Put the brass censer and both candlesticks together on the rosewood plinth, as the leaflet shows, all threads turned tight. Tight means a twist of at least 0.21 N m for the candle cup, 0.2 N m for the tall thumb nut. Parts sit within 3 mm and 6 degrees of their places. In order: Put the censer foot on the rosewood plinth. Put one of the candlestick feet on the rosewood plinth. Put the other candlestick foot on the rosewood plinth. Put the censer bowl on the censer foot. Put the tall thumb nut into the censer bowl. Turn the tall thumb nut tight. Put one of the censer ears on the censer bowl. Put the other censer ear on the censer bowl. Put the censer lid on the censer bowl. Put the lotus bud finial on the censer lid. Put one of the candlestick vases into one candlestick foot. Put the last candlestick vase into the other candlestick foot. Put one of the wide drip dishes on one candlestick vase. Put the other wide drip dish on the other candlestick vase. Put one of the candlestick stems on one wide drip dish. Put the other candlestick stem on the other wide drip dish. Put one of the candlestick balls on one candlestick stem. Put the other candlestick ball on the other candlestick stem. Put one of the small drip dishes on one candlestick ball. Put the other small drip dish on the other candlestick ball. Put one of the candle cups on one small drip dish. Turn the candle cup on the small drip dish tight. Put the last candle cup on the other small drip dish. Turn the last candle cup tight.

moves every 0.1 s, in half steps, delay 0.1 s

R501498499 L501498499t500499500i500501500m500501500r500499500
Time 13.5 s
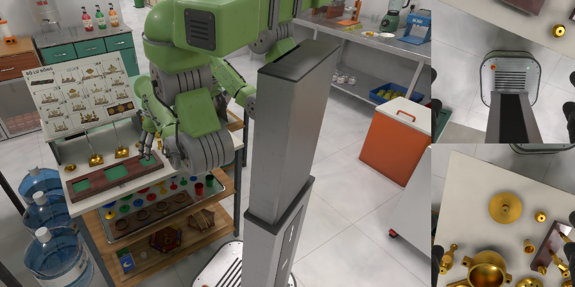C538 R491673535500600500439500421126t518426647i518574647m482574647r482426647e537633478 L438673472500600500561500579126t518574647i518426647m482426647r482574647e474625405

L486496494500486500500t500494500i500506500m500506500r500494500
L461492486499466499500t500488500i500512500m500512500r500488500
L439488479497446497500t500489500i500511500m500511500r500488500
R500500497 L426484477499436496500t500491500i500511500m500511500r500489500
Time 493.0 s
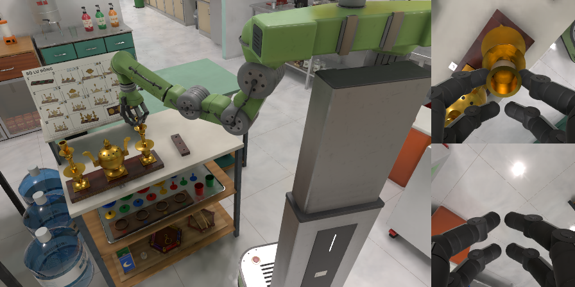C538 R677675549506597524403500523004t519490646i518510646m482510647r482490647e638655479 L412663501500600500593500462024t518520646i518480646m482491643r482508643e477623468

L493498504501574501500
L490498509500610500500
L491498514500622500500
L495498515500622500500
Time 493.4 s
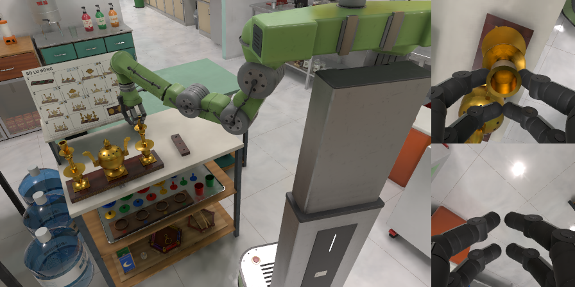C538 R677675549506597524403500523004t519490646i518510646m482510647r482490647e638655479 L410663502500600500568500427024t519520646i518481646m482492642r482507643e476621468

L498498515500622500500
L502498517500624500500
L506498516501624501500
L510498515501624501500e507492507
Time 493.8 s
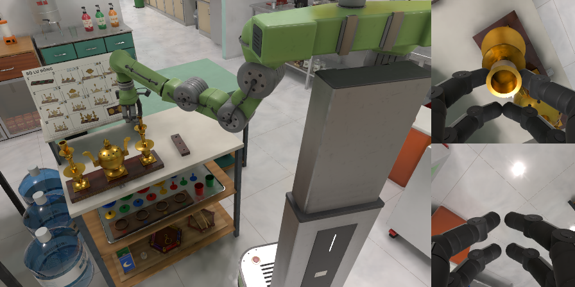C538 R677675549506597524403500523004t519490646i518510646m482510647r482490647e638655479 L409663506500600500487500401024t519520646i518481646m482492642r482507643e476615470

L513498512501624501500e507502507
L515498511500624500500e508502506
L517498507499622501500e511502503
L518498502499622501500e513504499
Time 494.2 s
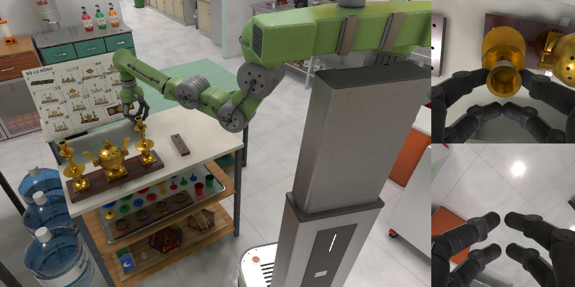C538 R677675549506597524403500523004t519490646i518510646m482510647r482490647e638655479 L411663509500600501415500447024t519520646i518481646m482492642r482507643e477615471

Re500502500 L520498498500624500500e516500497
L519498494500624500500e516504494
Re501502501 L519498491500624500500e515502492
Re501504501 L516498488500624500500e513502491
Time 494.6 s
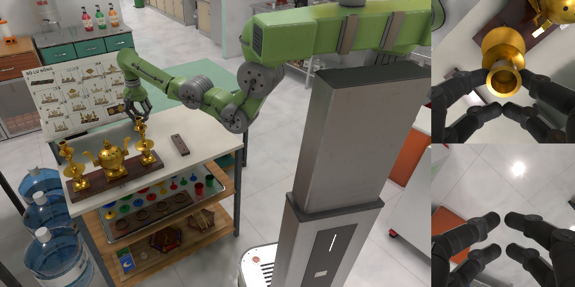C538 R677675550506597524403500523004t519490646i518510646m482510647r482490647e638655479 L415663509500600500405500530024t519520646i518481646m482492642r482507643e480615471

L514498485500624500500e512504489
L510498481500624500500e509506489
Re501502501 L507498481500624500500e509500489
L501498480500624500500e505500490
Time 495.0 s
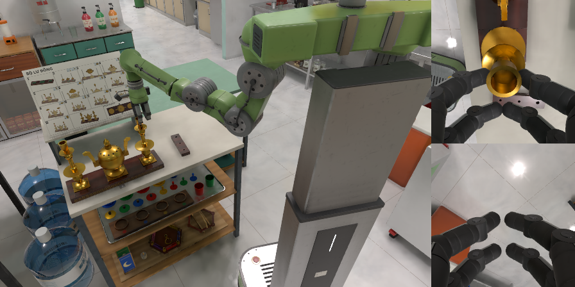C538 R677675549506597524403500523004t519490646i518510646m482510647r482490647e639655480 L417663507500600500463500593024t519520646i518481646m482492642r482507643e483616468

L498498480500624500500e502502490
Re501502501 L494498481500624500500t500495499i500507498m500501500e499494493
L491498484500624500500t500499500i500500501m500501500r500499500e498494494
L492498488500598500500t500501500i500499500m500499500r500501500e496496496
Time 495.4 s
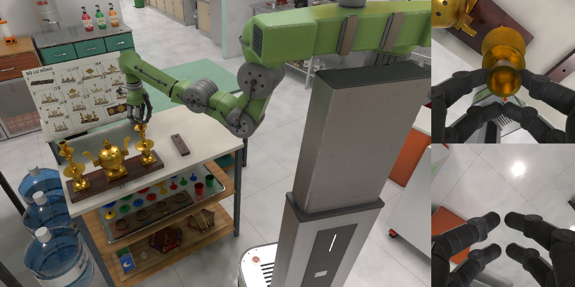C538 R677675549506597524403500523004t519490646i518510646m482510647r482490647e639656480 L417663503500600500548500588024t519520646i518480647m482492642r482507643e484616466

L496500493500552500500t500501500i500499500m500498500r500502500
Lt500502499i500498499m500497500r500503500
Lt500503499i500498499m500496500r500504500
Lt500506500i500495500m500488502r500513502
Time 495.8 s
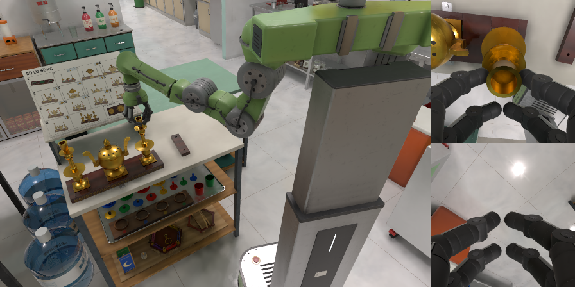C538 R677675550506597524403500523004t519490646i518510646m482510647r482490647e639656480 L416663501500600500581500558028t519522646i518478647m482491642r482509643e483615466

Lt500504501i500496500m500487503r500514503
Lt500501501m500488503r500512503
L503498500500488500500r500507502
L508496503500446500500m500496501r500504501
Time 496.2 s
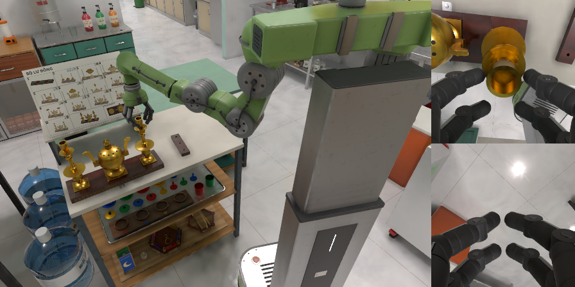C538 R677675549506597524403500523004t519490646i518510646m482510647r482490647e639656480 L416663501500600500581500559037t519527647i518474647m482478645r482522645e483615466

L514496509500402500500
L512498513500380500500m500498501r500502500
L509498516500376500500
L503498516500376500500
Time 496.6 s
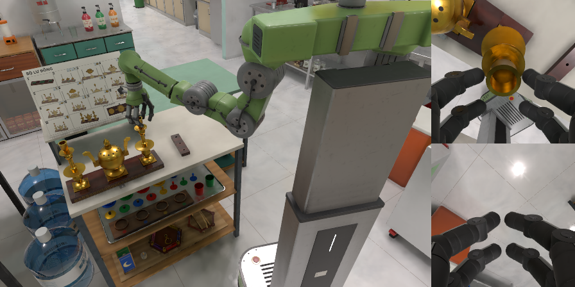C538 R677675549506597524403500523004t519490646i518510646m482510647r482490647e639656480 L418663503500600500536500593037t519526647i518474647m482474646r482526646e483618467

L499498517500376500500
L495498515500376500500e486512515
L492498515500378500500e489502512
L489498512500376500500e488496511
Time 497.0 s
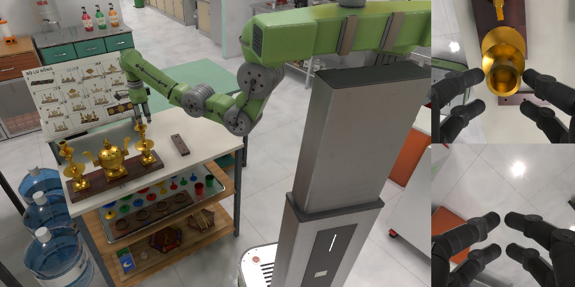C538 R677675550506597524403500523004t519490646i518510646m482510647r482490647e639656480 L417663507500600500451500587037t519526647i518474647m482473647r482526646e481622470

Re499496499 L487498509500376500500e485500510
L484498503500376500500e485500508
L483498499501376501500e486500505
L483498496501376501500e489498502
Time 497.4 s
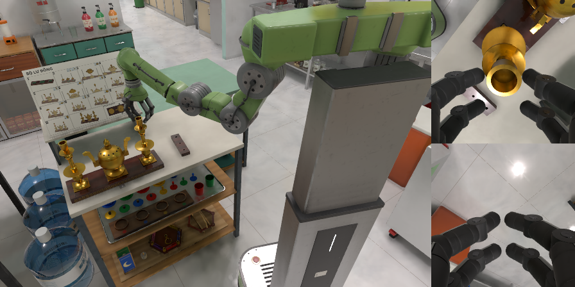C538 R677675550505597524403500523004t519490646i518510646m482510647r482490647e639655480 L414663509500600500402500518037t519526647i518474647m482473647r482526646e478622472

L483498493500378500500e487500501
L486498491500378500500e486504502
L488498487500376500500e492502497
Re501498501 L491498484500376500500e493502495
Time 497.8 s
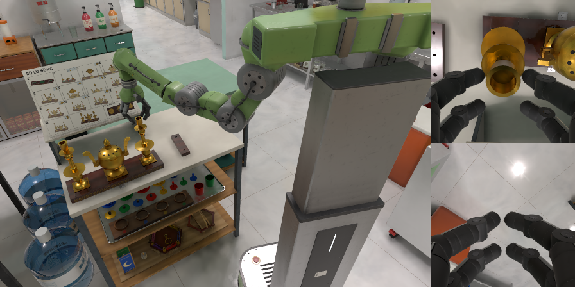C538 R677675549506597524403500523004t519490646i518510646m482510647r482490647e639656480 L411663508500600500423500437037t519526647i518474647m482473647r482526646e475622472

L494498478500376500500e498500491
L498498477500376500500e503500489
L503496479500376500500e506498489
L507498481500378500500e508502491
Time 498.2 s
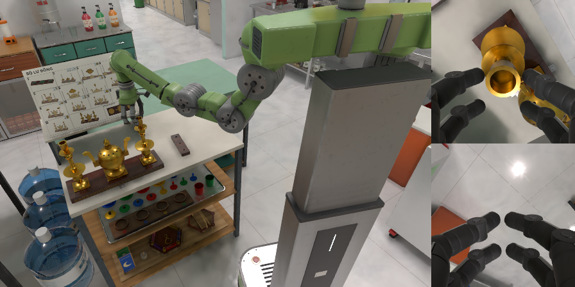C538 R677675549506597524403500523004t519490646i518510646m482510647r482490647e639655480 L409663505500600500500500400037t519526647i518474647m482473647r482526646e475622470

L511500482500376500500t500497500i500503500m500503500r500497500e509506492
L514498485500376500500t500496499i500504499m500505499e512504492
L515498487500388500500t500493498i500510498m500510497r500491498e512502492
L510498491500430500500t500495500i500504500m500504500r500496500e507502496
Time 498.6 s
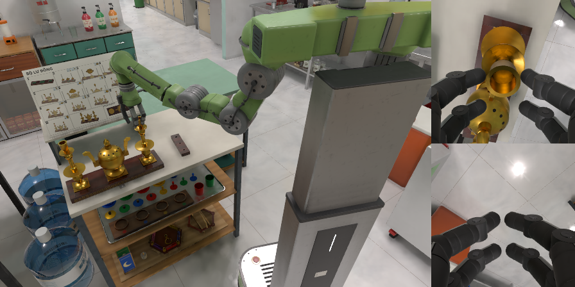C538 R677675549506597524403500523004t519490646i518510646m482510647r482490647e639655480 L411663502500600500577500436032t519524647i518476646m482476647r482525646e476623468

Li500500501m500503501r500497501e501502499
L501498499500496500500t500502500i500498500m500502501r500498501
Lt500503500i500499500m500504500r500496500
Lt500497499i500504499m500502499r500498499
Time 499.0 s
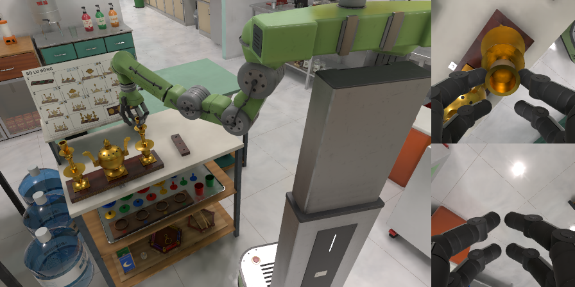C538 R677675549506597524403500523004t519490646i518510646m482510647r482490647e639655480 L412663501500600500593500463028t519521647i518477647m482481646r482520647e478623468

Lt500492499i500509498m500506498r500494498
Lt500489497i500514496m500510496r500490496
L501498499500512500500t500489497i500513496m500510497r500490497
L494498502500554500500i500513496
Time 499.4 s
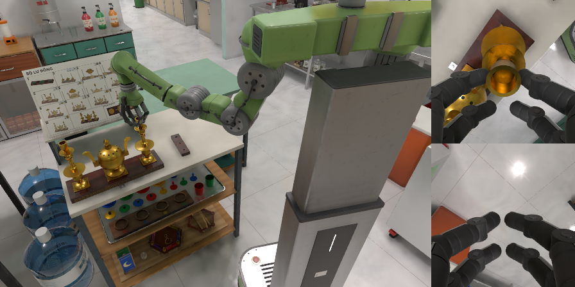C538 R677675549506597524403500523004t519490646i518510646m482510647r482490647e639655480 L412663501500600500593500463025t519520647i518479646m482488644r482513644e477623468

L490498506500596500500i500514496
L489498512501618501500
L492498515501622501500
L496498517500624500500
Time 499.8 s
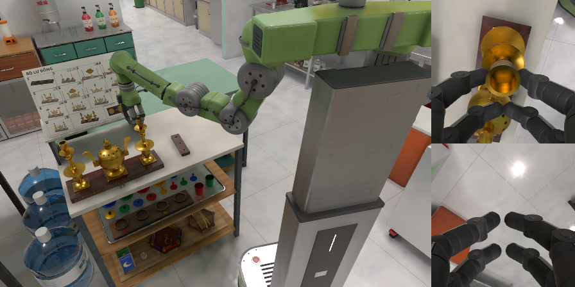C538 R677675549506597524403500523004t519490646i518510646m482510647r482490647e639655480 L410663502500600500558500419024t519519647i518480646m482493643r482508643e476620468

L499498517500624500500
L505498517500622500500
L509498516501622501500
L513498515500624500500e507496507
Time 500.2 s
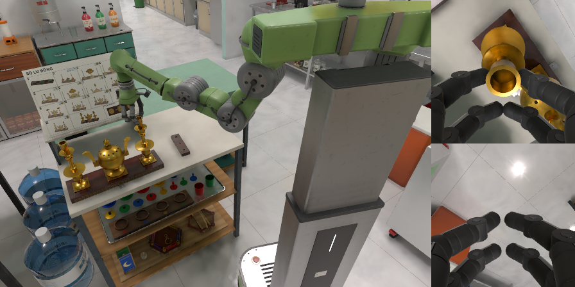C538 R677675549506597524403500523004t519490646i518510646m482510647r482490647e639655480 L409663507500600500464500407024t519520647i518480646m482493643r482508643e476614470

L515500511500624500500e507506505
L518498508500624500500e508508503
L521498505500624500500e513504499
L521498500500624500500e514504498
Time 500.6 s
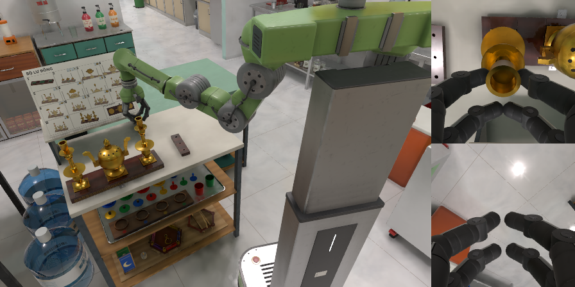C538 R677675549506597524403500523004t519490646i518510646m482510647r482490647e639655480 L411663509500600500409500458024t519520647i518480646m482493643r482508643e477614471

L521498497500624500500e514506495
L520498493500622500500e515502492
Re500500500 L519498488500624500500e515500492
L516500485500624500500e513504491
